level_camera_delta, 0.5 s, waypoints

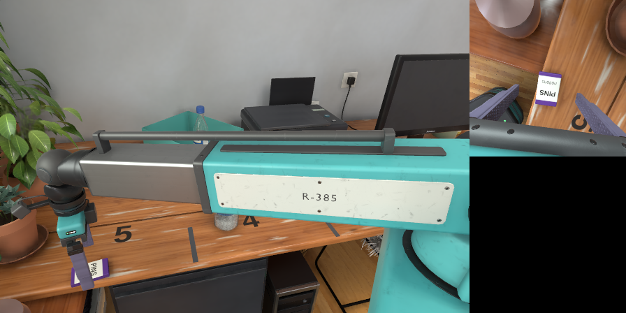R -343 577 492, 0 100 0, -40 0 92, 128. Camera 622, 1 49 87, 100 -3 0

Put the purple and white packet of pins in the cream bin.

R501527500500500500500
